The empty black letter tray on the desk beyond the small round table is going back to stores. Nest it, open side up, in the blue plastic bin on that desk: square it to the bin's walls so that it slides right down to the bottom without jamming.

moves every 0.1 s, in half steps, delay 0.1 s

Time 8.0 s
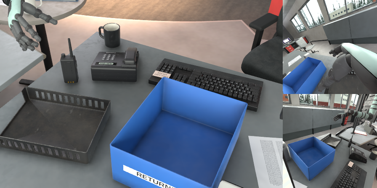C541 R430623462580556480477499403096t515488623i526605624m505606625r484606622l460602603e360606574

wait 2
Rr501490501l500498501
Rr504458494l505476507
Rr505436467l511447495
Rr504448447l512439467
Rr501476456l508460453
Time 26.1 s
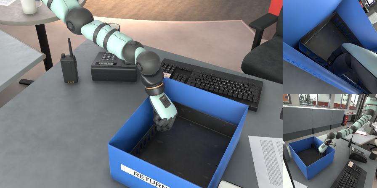C541 R517707447472596499580523445002t516535624i521552624m505552624r488543556l472540551e446643513

R503470497t500492500i501511501m500511501r500498505l500499504
R506456496t500488500i501513501m500513501r500497507l501498505
R508444496498500499500t500488500i501514501m500514501r500498507l501498506
R513434494494500494500i501512501m500512501r500499505
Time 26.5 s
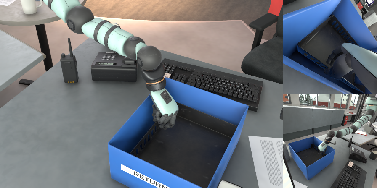C541 R517700446472596499580523445020t515528624i522562624m505562625r488541560l473539554e447641513

R518422491490500486500r500500503l500499503
R518414491487500483500t500499501r500500502
R513410494485500482500l500500501
R504412499487500483500
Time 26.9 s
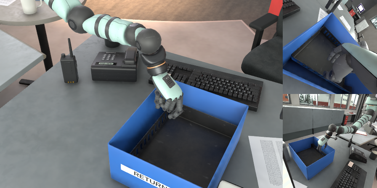C541 R521684444481598492582512444039t515519624i523574625m505574626r489540565l473537559e447642514

R495420502486500485500
R492436504489500488500
R494452504493500491500
R497470501496500494500
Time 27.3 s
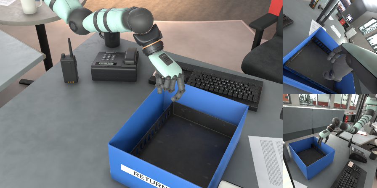C541 R521666444493598483582496444039t515520625i523574625m505574626r489540566l473538559e447645517

hold
R500498500
hold
R500500500
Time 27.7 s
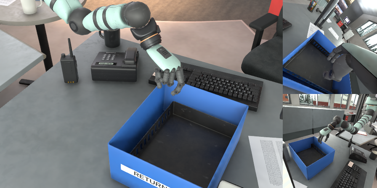C541 R521662444496598481582493444039t515520625i523574625m505574626r489540566l473538559e447645517

hold
hold
hold
hold
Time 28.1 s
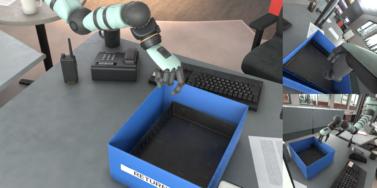C541 R521662444495598481582493444039t515520625i523574625m505574626r489540566l473538559e448645518

hold
hold
hold
hold
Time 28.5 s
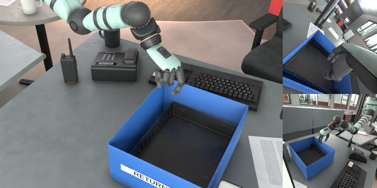C541 R521662444495598481582493444039t515520625i523574625m505574626r489540566l473538559e448645518

done
